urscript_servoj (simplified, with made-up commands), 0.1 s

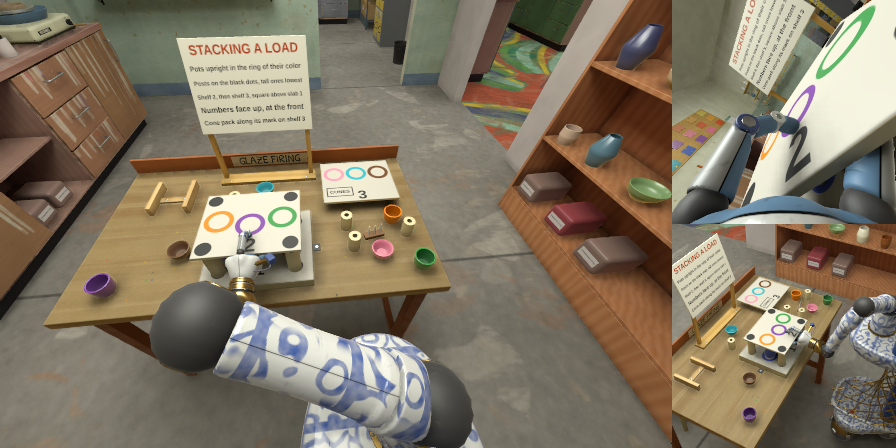R joints -76 56 -19 114 -112 80 -5, 510 340 178, 99 -2 16, 16 0 -99, 72, tips 0 11 130, 49 34 149, -52 34 146. Torso joints 591. Base. Head -6 49. Camera 19 144 738, 66 -7 -75, -10 -99 0
servoj([-1.3234, 0.9709, -0.3263, 1.9881, -1.9625, 1.4010, -0.0833])
rq_move(125)
set_thumb([0.000, 0.011, 0.130])
set_index([0.049, 0.034, 0.149])
set_middle([-0.052, 0.034, 0.146])
set_torso([0.591])
set_base([0.000, 0.000, 0.0000])
set_head([-0.1001, 0.8493])

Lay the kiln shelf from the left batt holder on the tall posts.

servoj([-1.3240, 0.9782, -0.3281, 1.9859, -1.9625, 1.4107, -0.0771])
rq_move(129)
set_thumb([0.000, 0.030, 0.099])
set_index([0.049, 0.023, 0.149])
set_middle([-0.049, 0.022, 0.146])
